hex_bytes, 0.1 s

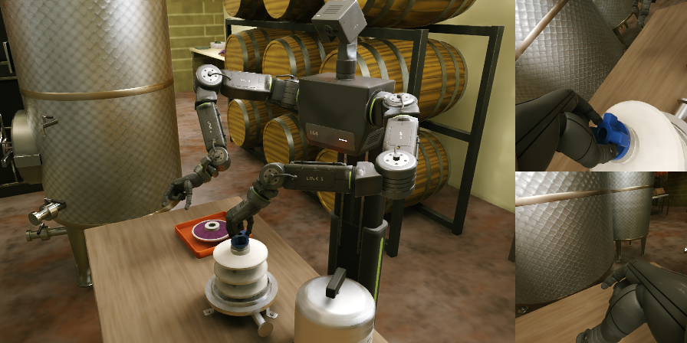R -262 568 1119, -22 68 -70, -95 0 30, 45, tips 12 0 105, 12 78 106, 5 37 62, -8 34 55, -18 32 50. L -58 579 949, 0 100 -1, 99 0 15, 14, tips 13 -20 104, 13 -54 105, 5 -38 53, -9 -36 47, -19 -35 43. Camera 802, 0 38 92, 100 1 0

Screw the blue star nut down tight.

80080080080080080070E8008008008008008008008008008008008008008008008008008008007FE9D4FFF800800800800800800800800800800800800800800800
